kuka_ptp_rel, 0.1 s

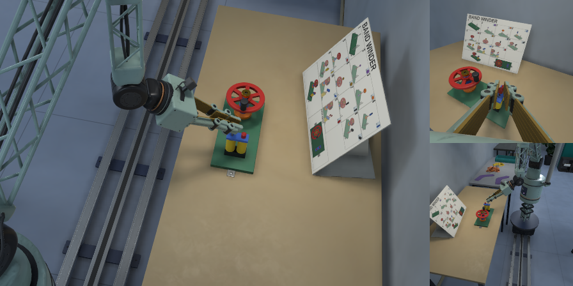R joints -33 44 137 -131 56 2, 729 205 155, 79 -23 -57, -28 -96 0, 14. Torso joints 157. Base. Camera 194 -571 1331, 31 50 -80, 89 -45 7

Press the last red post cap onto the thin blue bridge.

GRIP(0.8)
